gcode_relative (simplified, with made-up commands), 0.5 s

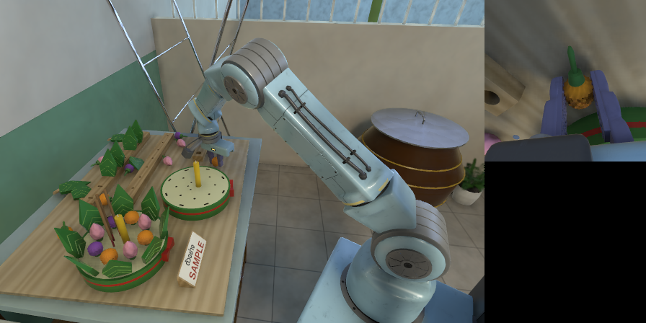R 630 -127 33, 0 -11 -99, -100 -6 0, 23. Base. Camera 121 448 547, 47 -68 -56, -82 -57 1

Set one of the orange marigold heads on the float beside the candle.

G91 G1 X-9.8 Y14.1 Z36.7 A13.0 B-10.0 C-9.8 S18.7
